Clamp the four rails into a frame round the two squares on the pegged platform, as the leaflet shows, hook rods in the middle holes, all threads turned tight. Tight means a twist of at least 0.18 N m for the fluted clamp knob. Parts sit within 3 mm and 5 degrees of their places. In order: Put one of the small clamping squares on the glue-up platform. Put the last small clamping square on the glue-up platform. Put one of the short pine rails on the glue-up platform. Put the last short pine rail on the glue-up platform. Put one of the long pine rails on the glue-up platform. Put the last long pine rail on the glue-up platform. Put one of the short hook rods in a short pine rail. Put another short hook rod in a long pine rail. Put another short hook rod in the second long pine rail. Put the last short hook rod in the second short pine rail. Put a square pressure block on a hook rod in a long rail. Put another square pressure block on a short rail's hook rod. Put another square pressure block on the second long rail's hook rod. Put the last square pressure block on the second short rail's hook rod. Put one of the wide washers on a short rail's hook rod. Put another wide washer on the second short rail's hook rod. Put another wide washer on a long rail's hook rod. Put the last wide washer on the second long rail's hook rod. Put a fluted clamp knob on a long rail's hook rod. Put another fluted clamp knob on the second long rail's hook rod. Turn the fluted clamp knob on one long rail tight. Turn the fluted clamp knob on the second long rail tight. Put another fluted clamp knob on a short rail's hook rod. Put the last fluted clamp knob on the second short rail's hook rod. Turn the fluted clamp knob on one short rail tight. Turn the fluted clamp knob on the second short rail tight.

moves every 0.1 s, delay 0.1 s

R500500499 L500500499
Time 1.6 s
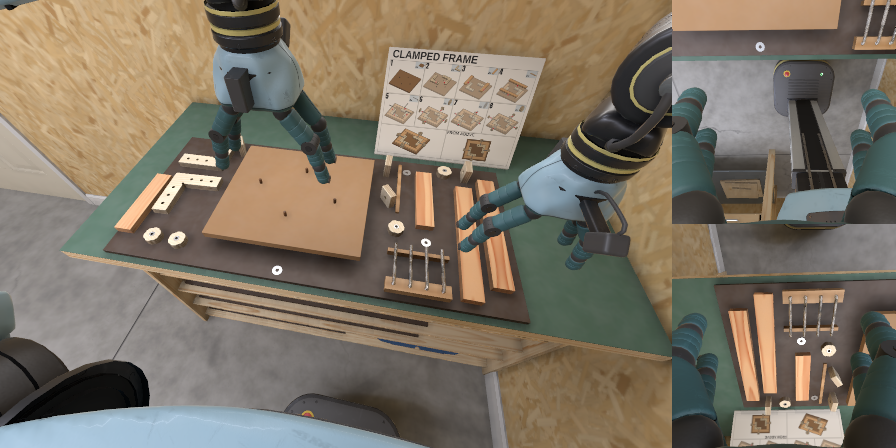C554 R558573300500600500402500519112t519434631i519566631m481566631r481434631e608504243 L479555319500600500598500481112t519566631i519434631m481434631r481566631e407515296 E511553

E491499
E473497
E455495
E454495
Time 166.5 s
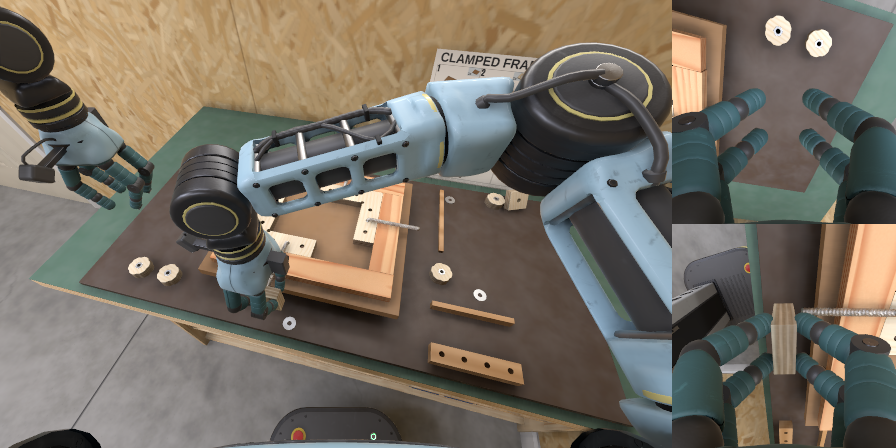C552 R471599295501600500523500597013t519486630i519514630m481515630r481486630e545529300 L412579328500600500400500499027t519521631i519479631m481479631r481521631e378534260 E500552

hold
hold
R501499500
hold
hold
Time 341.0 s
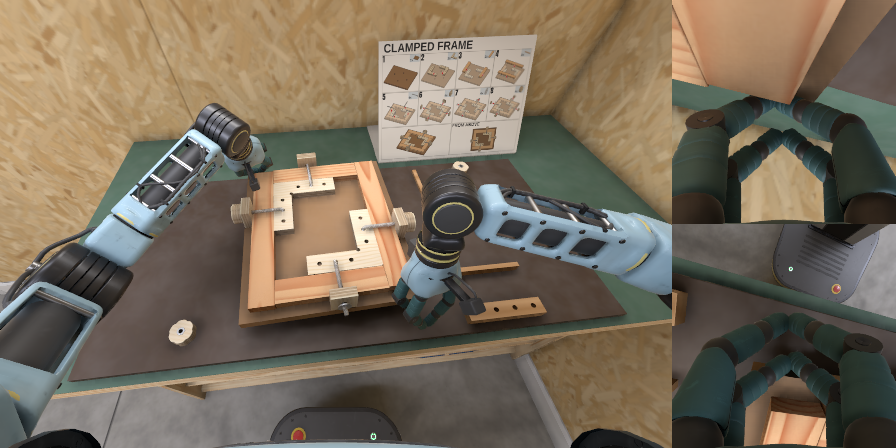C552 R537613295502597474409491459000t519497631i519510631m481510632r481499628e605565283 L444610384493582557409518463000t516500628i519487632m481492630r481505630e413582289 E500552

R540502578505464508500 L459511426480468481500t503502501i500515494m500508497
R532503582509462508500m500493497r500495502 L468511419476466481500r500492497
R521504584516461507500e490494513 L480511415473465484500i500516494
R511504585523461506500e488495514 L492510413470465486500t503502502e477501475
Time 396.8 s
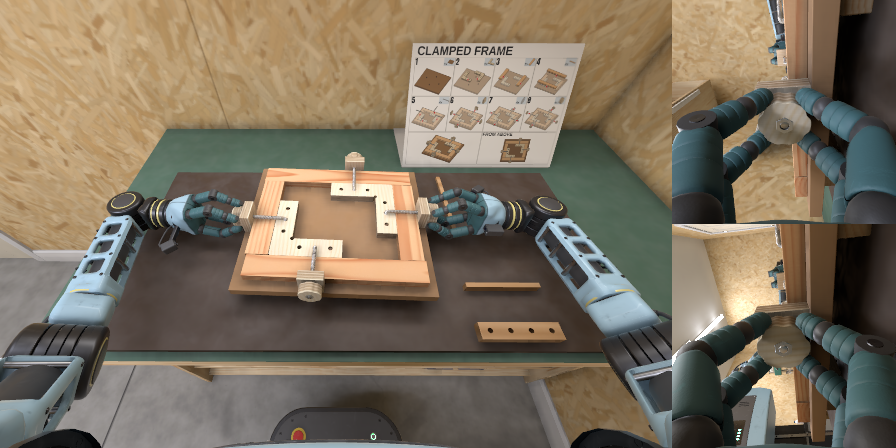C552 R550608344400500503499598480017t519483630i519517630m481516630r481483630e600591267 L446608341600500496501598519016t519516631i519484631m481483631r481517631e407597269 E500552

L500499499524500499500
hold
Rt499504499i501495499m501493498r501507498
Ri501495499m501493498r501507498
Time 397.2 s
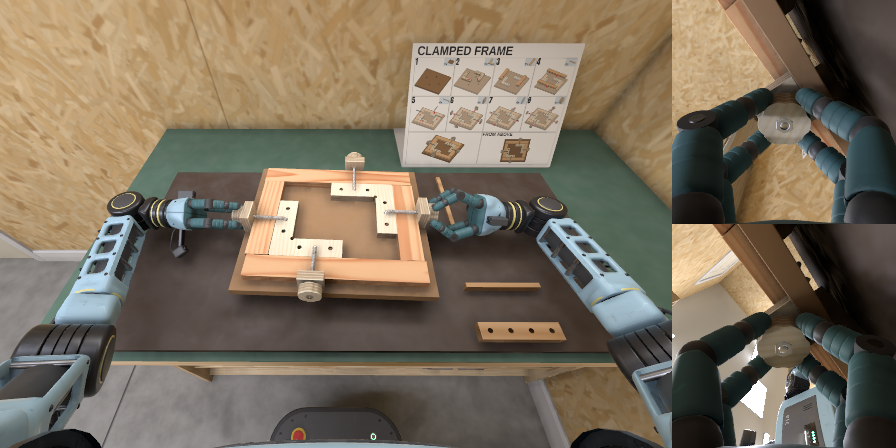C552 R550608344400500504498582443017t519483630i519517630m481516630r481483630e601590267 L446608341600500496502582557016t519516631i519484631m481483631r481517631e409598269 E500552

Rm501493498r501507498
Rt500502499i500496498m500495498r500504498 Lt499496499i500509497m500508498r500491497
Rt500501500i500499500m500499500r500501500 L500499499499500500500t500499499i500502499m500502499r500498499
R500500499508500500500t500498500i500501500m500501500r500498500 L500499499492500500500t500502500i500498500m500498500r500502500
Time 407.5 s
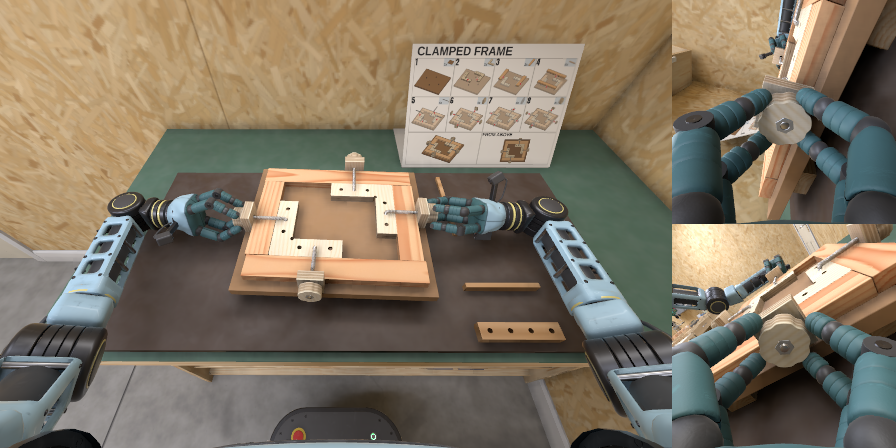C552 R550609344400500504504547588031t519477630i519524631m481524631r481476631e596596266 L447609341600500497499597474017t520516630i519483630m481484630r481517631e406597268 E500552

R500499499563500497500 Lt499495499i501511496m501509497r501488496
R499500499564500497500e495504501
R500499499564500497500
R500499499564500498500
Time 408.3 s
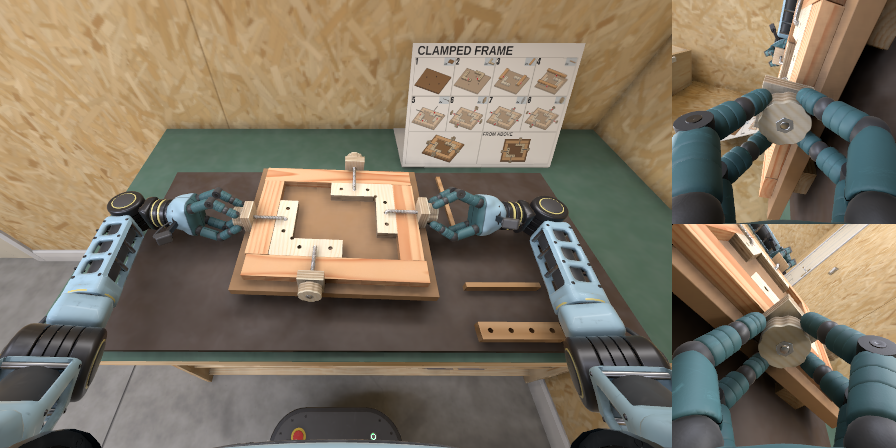C552 R550608344400500504503422562025t519479631i519520631m481521631r481480631e591599267 L447608341600500497499597474017t519517631i519483630m481484630r481517631e406597268 E500552

R500499498501500500500t500505500i500501500m500502500r500498500 Li501511495m501509497r501488495
Rt500502499i500495498m500495498r500504498 Li501511496m501509497r501488495
Rt500504498i500489497m500489497r500510497 Li501511496m501509497r501488495
Rt500504498i500488496m500487496r500511497 Li501511496m501509497r501488496
R500499499498500500500t500505498r500511497 L500499499505500499500i501512496m501509497r501488496
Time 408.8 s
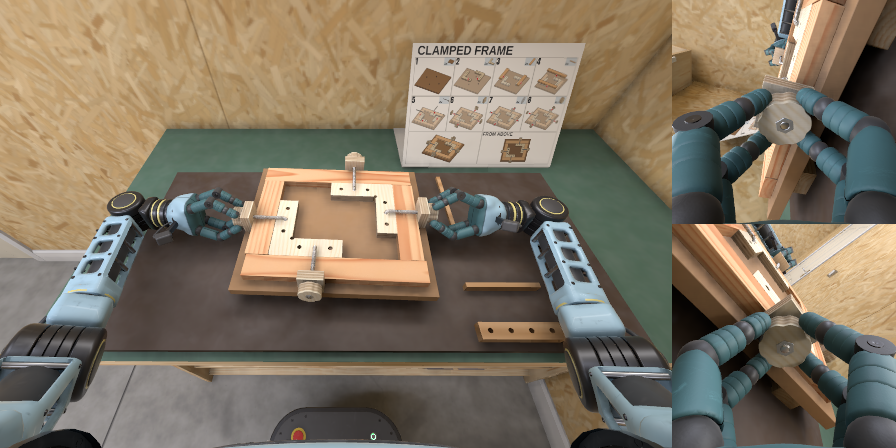C552 R550608344400500504502418558019t519483631i519518631m481519631r481483631e591599266 L447608341600500497499597474017t519517631i519483630m481484630r481517630e406597268 E500552

R500499498488500500500t500505498i500489496m500488496r500512496 L500499499525500499500t499495498i501512496m501509497r501488496
R500499498476500501500t500506497i500488495m500487495r500513495 L500499499548500498500i501512496m501509497r501488495
R500499498467499502500t500504499i500492498m500490497r500509497 L500499499564500497500i501513495m501508497r501487495
R500499499507500500500i500491497m500489496 L500499499486500500500t498495498i500512496m500508497r500489496
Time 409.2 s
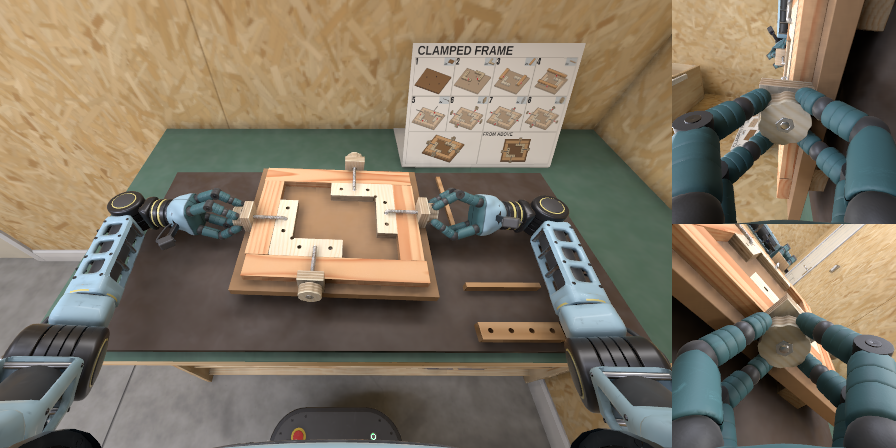C552 R550608344400500504502426567017t519484630i519517631m481518631r481484631e591599266 L447608341600500496500600499016t520515630i519483630m481486630r481517630e407597268 E500552

Rr500509497
Rr500510497
hold
hold
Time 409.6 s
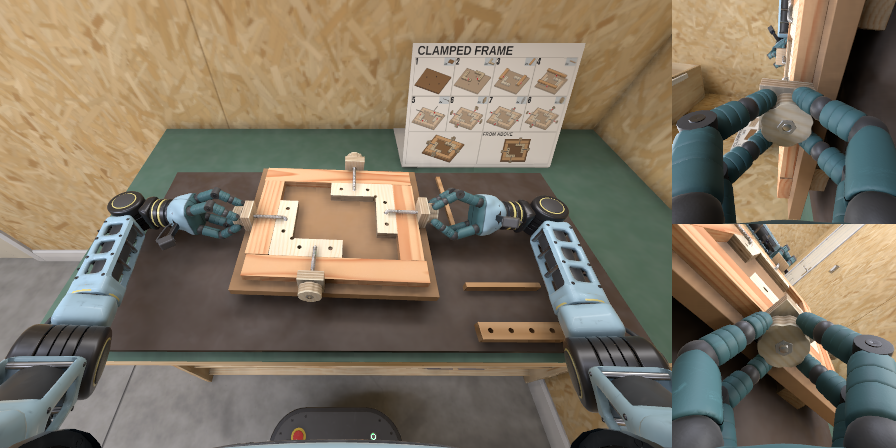C552 R550608344400500504502423563017t519484630i519517631m481517631r481483631e591599267 L447608341600500497500599488010t521513629i519487629m481484630r481519631e407597269 E500552

Rt499504498i500489496m500489496r500512495 L500500498504500500500
Rt499505498i500488496m500488496r500514495 L500500498508501500500
Rt499506498 L500500498510501500500
Ri500487495 L500500498511501500500
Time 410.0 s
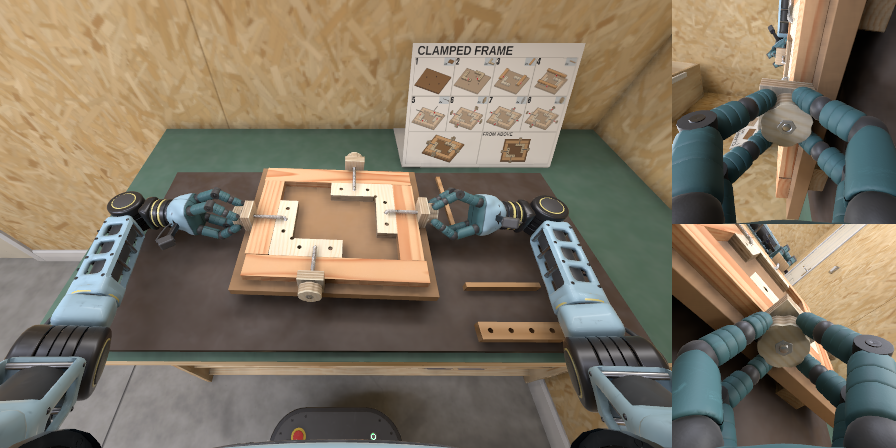C552 R550608344400500504502422563017t519484630i519517631m481517631r481483631e591599267 L447608341600500497500600491010t521513629i519487630m481484630r481519631e407597268 E500552

L500500498511500500500
L500500499510500500500
L500500499507500500500
hold
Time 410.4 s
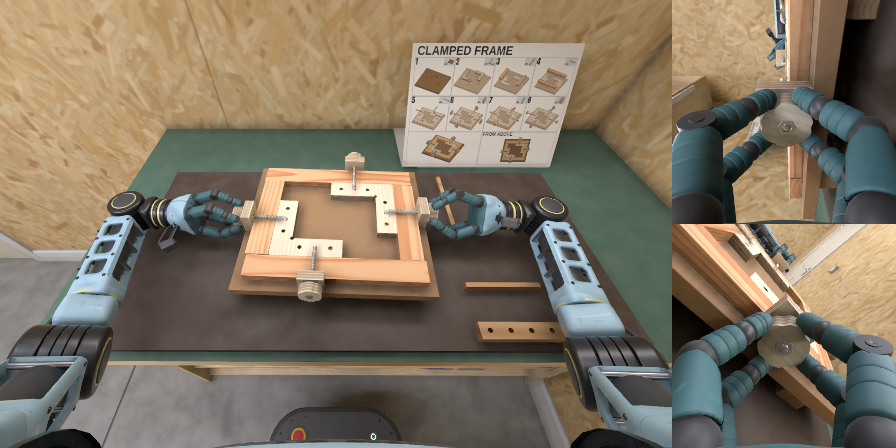C552 R550608344400500504502422563017t519484630i519517631m481517631r481483631e590599267 L447608341600500496500600504010t521513629i519487630m481484630r481519631e408598269 E500552

hold
hold
L500500499499500500500t498498499i500507497m500510496
L500500499495500500500t498501500i500503499m500506498r500491498
L500500499476500501500t498507501i500495500m500498499r500499499e495496501
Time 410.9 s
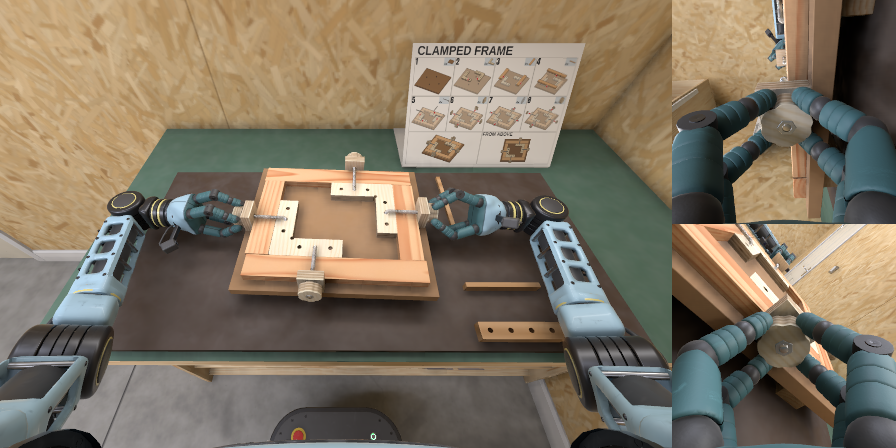C552 R550608344400500504502422563017t519484630i519517631m481517631r481483631e590599267 L447608341600500496500600507010t521513629i519487630m481484630r481519631e408598269 E500552

L500500499455500502500t498511502i500490502m500492501r500505501
L500500498439500503500t498511502i500489502m500492501r500506501
L500499499433500503500t499508501i500491501m500493501r500506501
L500499499432500503500t500503500i500495500m500497500r500504500
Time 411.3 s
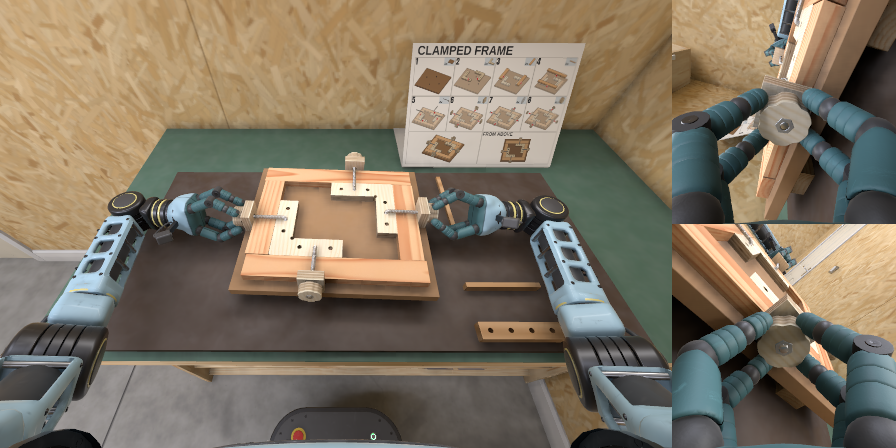C552 R550608344400500504502422563016t519484630i519517631m481516631r481483631e591599267 L447608341600500496499596473024t519521631i519480631m481480631r481521631e406596268 E500552

L500499499431500503500t500500499i500499500r500501500
L500499498431500503500t500499500e492493501
L500499499431500503500t500499500
L500499499431500503500
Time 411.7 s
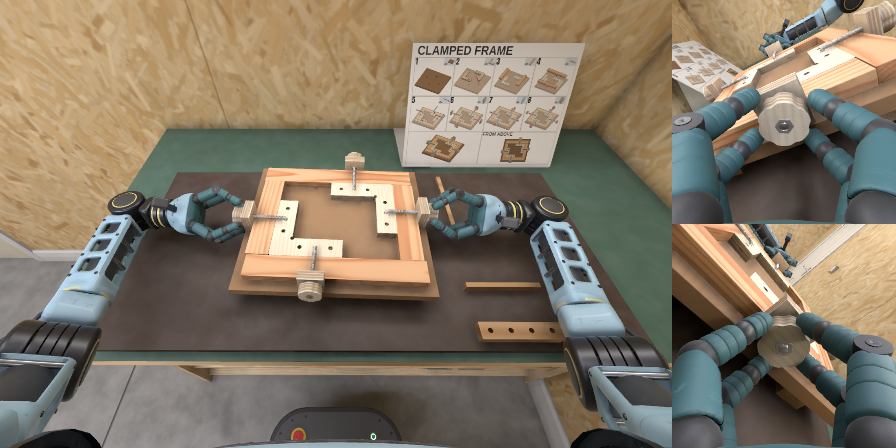C552 R550608344400500504502422563017t519484630i519517631m481516631r481483631e591599267 L447608341600500496496534406034t519525631i519475631m481475631r481525631e404595268 E500552

L500499499431500503500
L500499499431500504500
L500500498431500504500
L500500498431499504500e491493501
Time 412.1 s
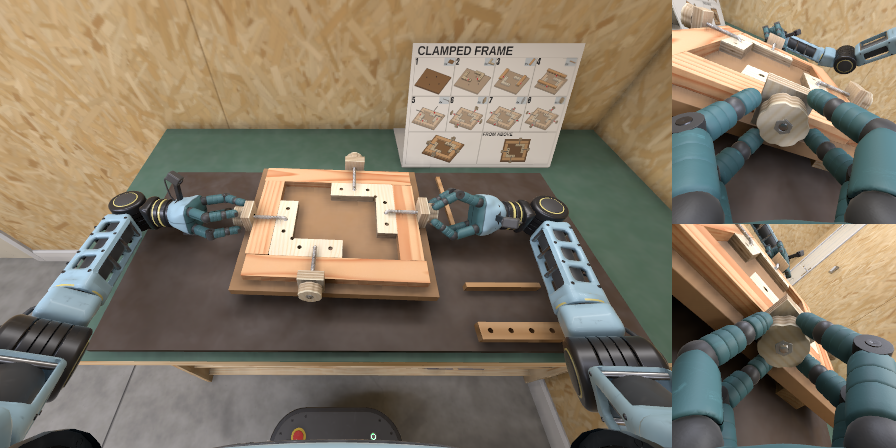C552 R550608344400500504502422563016t519484630i519517631m481516631r481483631e591599267 L447608341600500496496451413033t519525631i519475631m481475631r481525631e402593269 E500552

L500499499431499503500
L500499499431499503500
L500499499431500503500
L500499499431500503500
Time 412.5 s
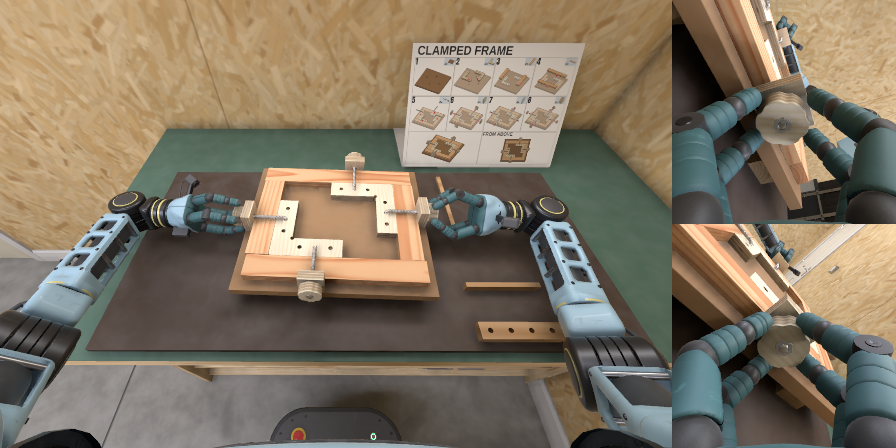C552 R550608344400500504502422563016t519484630i519517631m481516631r481483631e591599267 L447608341600500496499402479033t519525631i519475631m481475631r481525631e399590269 E500552

Rt499505498i501487495m501488495r501513495 L500499499435500503500t500494500i500506500m500505500r500494500
Ri501487495m501488495r501514494 L500499499455500503500t500489500i500511500m500511500e495493503
Ri501487495m501488495r501514494 Lt500493500i500505500m500510500r500494500
Ri501488496m501488496r501514495 L500500498493500501500t500495500i500501500m500505500r500494500
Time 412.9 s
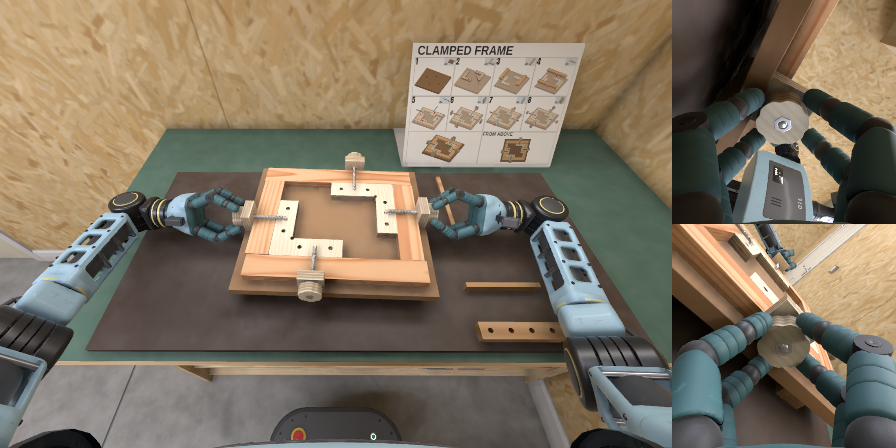C552 R550608344400500504502422563017t519484630i519517631m481516631r481483631e591599267 L446608341600500496502415553024t519520631i519479631m481479631r481521631e397588269 E500552

Ri501488495m501488496r501513495 Lt500499499i500502499m500501499r500498499
Ri501488495m501488496r501513495 Lt500495499i500508498m500507498r500494498
Rt499505499i501488496m501488496r501514495 Lt500492497i500514495m500513495r500490496
Ri501488496m501488496r501514495 Lm500514495r500490496
R500500498499500500500i501488496m501488496r501514495 L500499499504500499500r500490496
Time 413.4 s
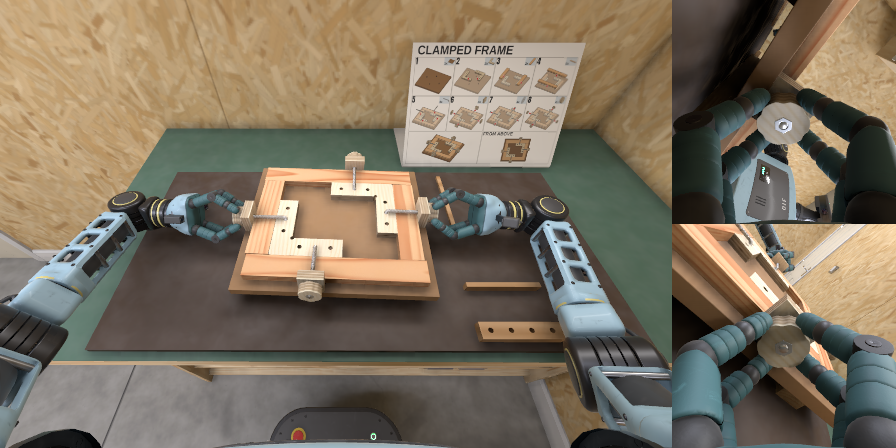C552 R550608344400500504502422563017t519484630i519516631m481516631r481483631e591599267 L446608341600501496503419558018t519517631i519483631m481482631r481518631e396588269 E500552

R500500498488500500500i501487495m501488495r501514495 L500499499525500498500i500512496
R500500498476499501500i501487495m501487495r501514495 L500499499548500498500r500490497
R500500498467499501500i501487495m501487495r501513495 L500499499564500497500t500492497i500513495m500513495r500489496
R500500498464500502500i501488495m501487495r501513495 L500499499569500497500
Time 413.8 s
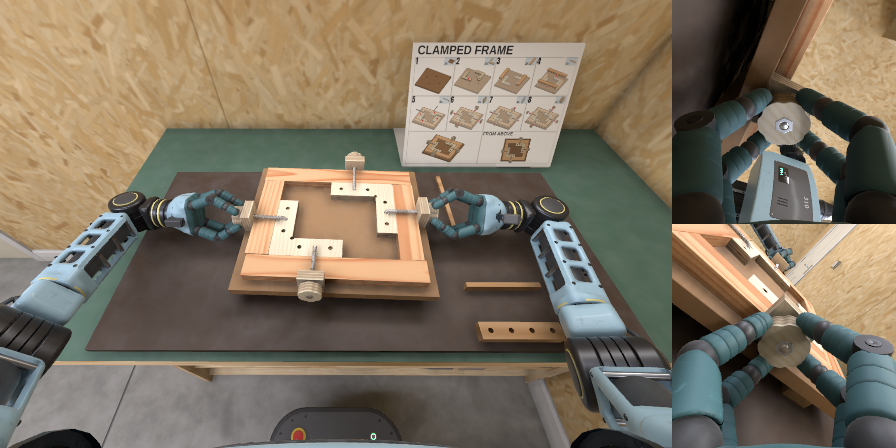C552 R550608344400500504503431572017t519484631i519517631m481517631r481484631e591599266 L446608341600500496502406535017t519516631i519483631m481483631r481517631e397589269 E500552

R500500498463500501500i501488495m501487495r501513495 L500499498570500497500e507505501
R500500498464500501500i501488495m501486495r501513495 L500499498568500497500t499492497
R500500498471500501500i501488495m501486495r501513495 L500499499555500497500
R500500498479500501500i501488496m501486495r501513495 L500500499540500498500
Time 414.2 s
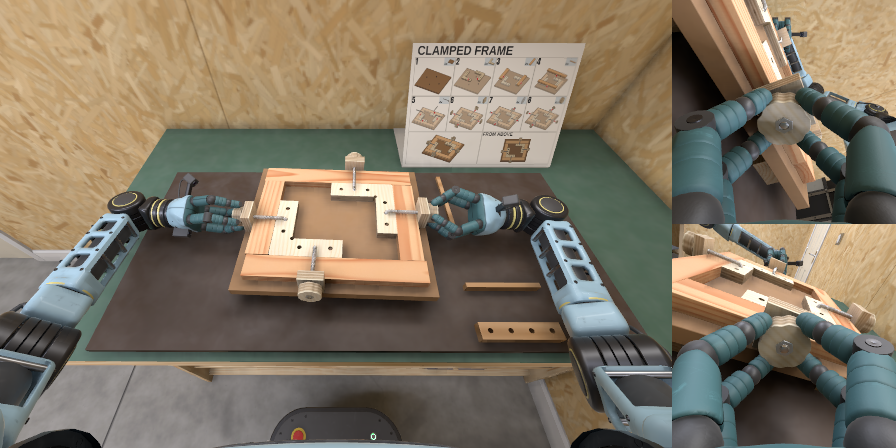C552 R550608344400500503503468595017t519484631i519516631m481517631r481484631e592598267 L447608341600501496499412453016t519516631i519483631m481483631r481517631e399591268 E500552

R500500498484500501500i501488496m501486495r501513495 L500500499529500498500
R500499499501500500500i501488496m501486495r501512495 L500499499498500500500
Ri501488495m501486495r501512495
Ri501488495m501486495r501512495
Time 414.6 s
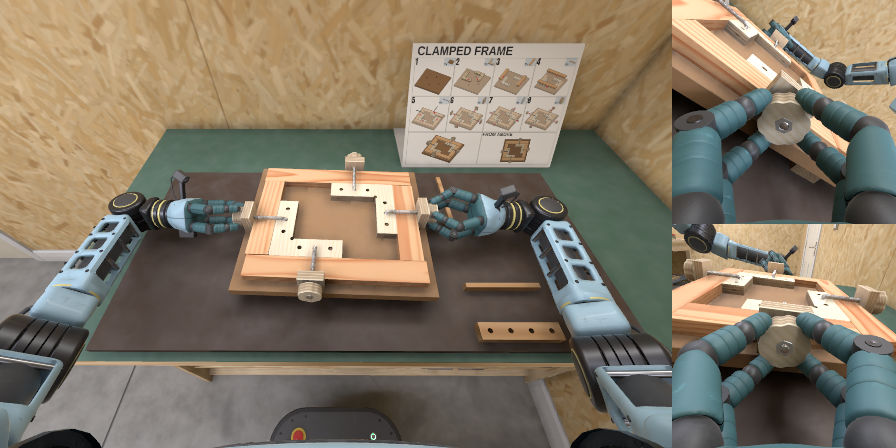C552 R550608344400500503503486599017t519484631i519516631m481517631r481485631e592598267 L447608341600500496497434425016t519516631i519483631m481483631r481517631e401593268 E500552

Ri501488495m501487495r501513495
Ri501488496m501487495r501513495
Rt499503499i501491497m501490497r501510497
R500500498497500500500i501492497m501491497r501509497
R500500497494500500500i501492497m501491497r501509497
